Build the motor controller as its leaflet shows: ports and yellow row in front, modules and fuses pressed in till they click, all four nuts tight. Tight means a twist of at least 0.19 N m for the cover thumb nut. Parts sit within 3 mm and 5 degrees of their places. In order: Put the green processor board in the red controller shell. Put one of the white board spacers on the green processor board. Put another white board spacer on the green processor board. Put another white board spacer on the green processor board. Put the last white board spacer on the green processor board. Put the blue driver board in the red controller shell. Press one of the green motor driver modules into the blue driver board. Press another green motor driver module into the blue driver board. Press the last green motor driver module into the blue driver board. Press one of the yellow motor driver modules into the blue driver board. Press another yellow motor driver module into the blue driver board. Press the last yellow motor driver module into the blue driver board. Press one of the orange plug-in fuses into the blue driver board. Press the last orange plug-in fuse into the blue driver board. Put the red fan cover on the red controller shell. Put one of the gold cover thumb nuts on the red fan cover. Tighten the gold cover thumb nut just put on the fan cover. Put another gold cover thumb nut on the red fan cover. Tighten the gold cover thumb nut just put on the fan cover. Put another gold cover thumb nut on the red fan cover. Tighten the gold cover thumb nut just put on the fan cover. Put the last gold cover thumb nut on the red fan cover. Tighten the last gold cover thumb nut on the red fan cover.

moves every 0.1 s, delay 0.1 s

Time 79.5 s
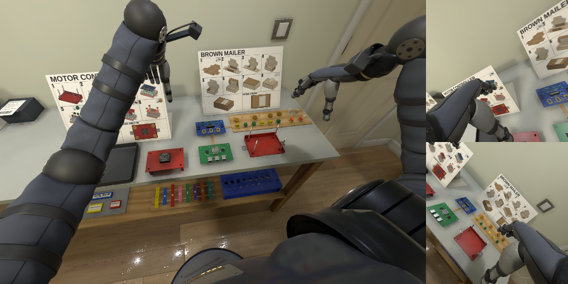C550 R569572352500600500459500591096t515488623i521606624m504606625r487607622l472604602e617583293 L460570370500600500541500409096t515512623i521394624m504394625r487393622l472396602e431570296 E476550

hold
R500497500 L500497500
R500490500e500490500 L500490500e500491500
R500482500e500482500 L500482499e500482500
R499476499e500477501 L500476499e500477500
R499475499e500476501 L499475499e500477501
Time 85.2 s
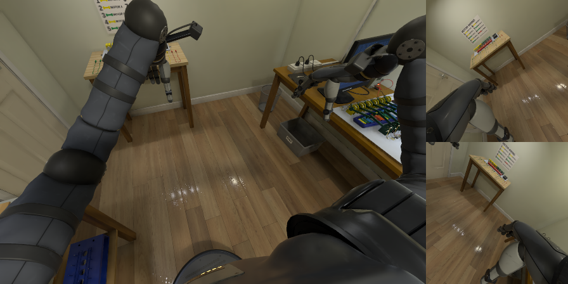C550 R569573352500600500459500591096t515488623i521606624m504606625r487607622l472604602e617583293 L460570370500600500541500409096t515512623i521394624m504394625r487393622l472396602e431570296 E476550

B510500500
B520500501
R498501503 B529500501
B538500500
B546500500
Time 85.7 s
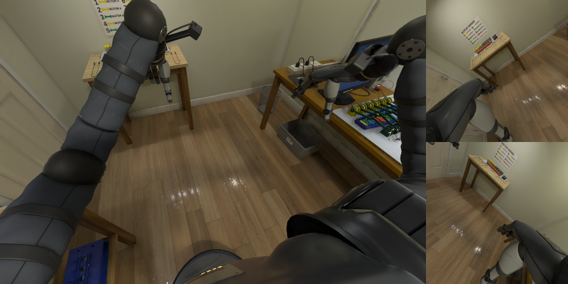C550 R569572352500600500459500591096t515488623i521606624m504606625r487607622l472604602e617583294 L460570371500600500541501409096t515512623i521394624m504394625r487393622l472396602e430570297 E476550

B553500500
B559500500
B564500500
B568500501
B570500501
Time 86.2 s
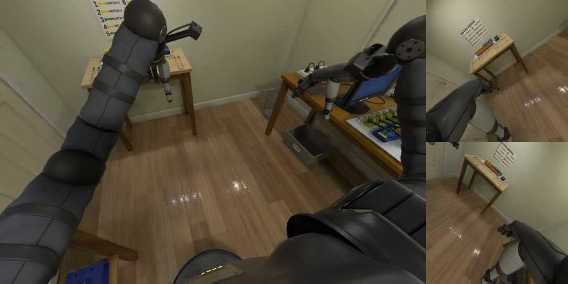C550 R569572352500600500459500591096t515488623i521606624m504606625r487607622l472604602e617583294 L460570371500600500541500409096t515512623i521394624m504394625r487393622l472396602e430570297 E476550

L500500500 B571500500
B571500500
B569500500
B566500500
B561500500
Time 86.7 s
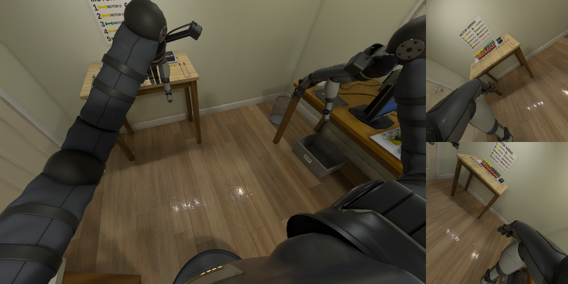C550 R569573352500600500459500591096t515488623i521606624m504606625r487607622l472604602e617583293 L460570370500600500541500409096t515512623i521394624m504394625r487393622l472396602e431570296 E476550

B556500500
B549500500
B542500500
B533500500
B525500500
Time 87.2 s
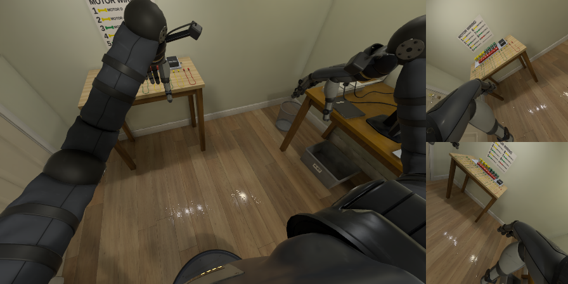C550 R569573352500600500459500591096t515488623i521606624m504606625r487607622l472604602e617583293 L460570370500600500541500409096t515512623i521394624m504394625r487393622l472396602e431570296 E476550

B515500500
hold
B500500505
B500500512
B500500521
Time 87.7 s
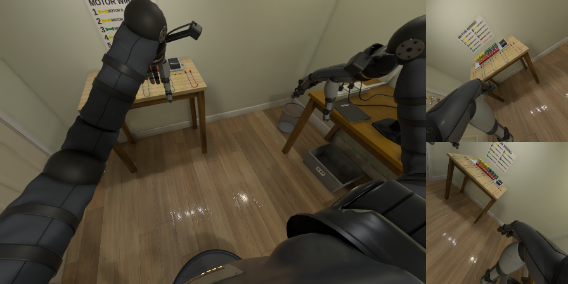C550 R569573352500600500459500591096t515488623i521606624m504606625r487607622l472604602e617583293 L460570370500600500541500409096t515512623i521394624m504394625r487393622l472396602e431570296 E476550

R497500502 L497501502 B500500530
B500500538
L498500499 B500500545
B500500552
B500500559
